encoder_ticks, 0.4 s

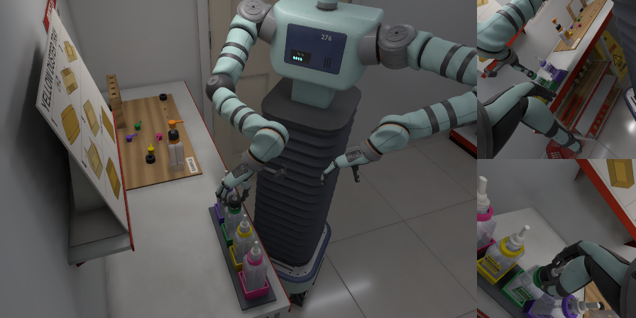R joints 65 9 -56 65 66 -127 144, 547 -23 175, 0 -1 -100, 73 -68 1, 36, tips 13 15 104, 17 64 105, 3 64 105. L joints 65 85 -90 131 78 -30 14, 337 212 182, 0 0 -100, -50 87 0, 81, tips 13 10 103, 18 -89 104, 3 -90 105. Torso joints 403. Base. Camera 1122 280 879, -68 -35 -65, -47 89 1
2788,2148,1406,2793,2802,601,3684,36,13,15,104,17,64,105,3,64,105,2789,3016,1019,3538,2934,1703,2206,81,13,10,103,18,-89,104,3,-90,105,403,0,0,2048

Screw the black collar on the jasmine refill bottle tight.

2764,2328,1336,2992,2718,1014,3124,41,13,13,104,18,66,105,3,66,105,2790,3017,1019,3538,2937,1704,2202,81,13,10,103,18,-89,104,3,-90,105,402,0,0,2048
